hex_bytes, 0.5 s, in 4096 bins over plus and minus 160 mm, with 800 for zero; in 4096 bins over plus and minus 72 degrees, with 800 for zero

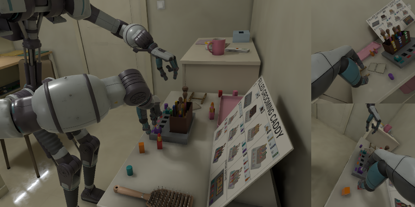R -48 433 702, 3 100 7, 40 -7 91, 21, tips 21 30 153, 22 87 154, 9 54 93. L 52 374 1094, 20 97 -11, -86 23 46, 18, tips 21 -31 153, 23 -84 154, 9 -54 93. Base. Camera 528, -3 44 90, 100 7 0

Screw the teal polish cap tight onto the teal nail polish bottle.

8342DF7CF8447FB875D3280080080080080080080080080079474282E800800800D94800800800800800800800800800800800800
